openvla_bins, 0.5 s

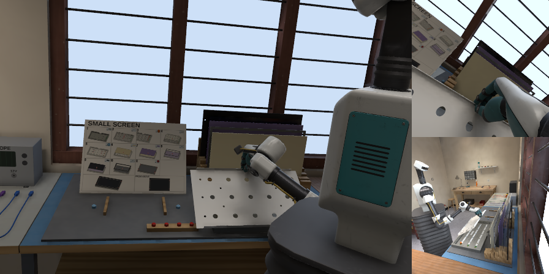R 148 116 1341, -19 74 64, -11 -66 74, 0, tips 14 41 124, 23 51 126, 4 52 124, -11 43 56, -22 41 51. Base. Camera 1433, 8 -96 -25

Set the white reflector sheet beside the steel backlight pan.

123 171 145 80 125 120 0 128 128 128 128 128 128 128 128 128 128 128 128 128 128 128 128 128 128
